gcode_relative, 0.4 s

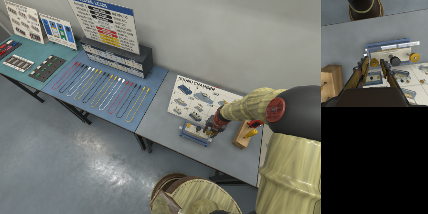R 443 167 115, 0 0 -100, -14 99 0, 37. Base. Camera 29 234 987, 38 29 -88, 61 -79 0

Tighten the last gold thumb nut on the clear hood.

G91 G1 X0.0 Y0.0 Z0.0 A0.0 B0.0 C0.0 S16.3
